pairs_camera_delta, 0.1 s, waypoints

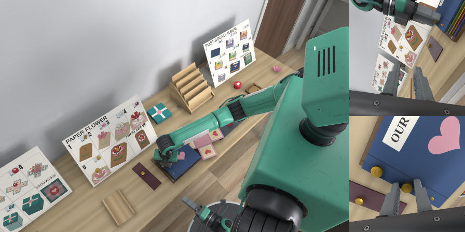R -41 248 1312, -1 58 81, 99 10 -5, 25. L 46 373 1150, -79 -49 38, 10 50 86, 23. Base. Camera 2068, 1 -59 -81

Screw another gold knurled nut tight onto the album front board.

R: position x=+0 y=+1 z=+0 rotation rx=+0.2 ry=-2.2 rz=-2.5 grip=+2 | L: position x=+0 y=+0 z=+0 rotation rx=+0.2 ry=-0.3 rz=-0.1 | base forward=+0 left=+0 turn_left=+0.0
